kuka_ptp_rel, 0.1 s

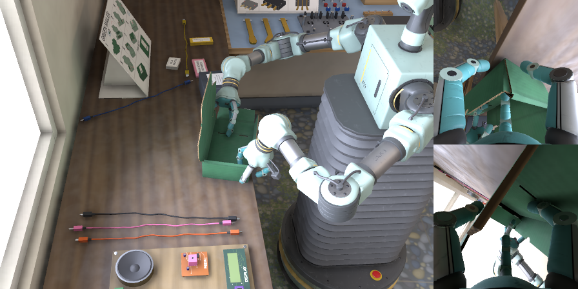R joints 51 39 -57 92 -94 56 21, 560 -57 853, 21 85 -49, -98 19 -10, 80, tips 0 -48 147, 41 24 147, -41 24 147. L joints 75 42 -82 115 -139 94 104, 494 145 839, 23 -17 -96, 51 86 -3, 59, tips 0 35 145, 33 -19 145, -34 -21 146. Torso joints 305. Base. Camera 691 1113 1892, -7 -72 -69, -100 7 3

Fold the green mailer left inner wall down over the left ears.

R: PTP_REL {A1 0.01, A2 0.00, A3 -0.02, A4 0.01, A5 -0.04, A6 -0.01, A7 0.06}
R: GRIP(102.3)
L: PTP_REL {A1 0.64, A2 -0.66, A3 -0.83, A4 0.14, A5 -1.03, A6 1.14, A7 0.39}
L: GRIP(43.3)
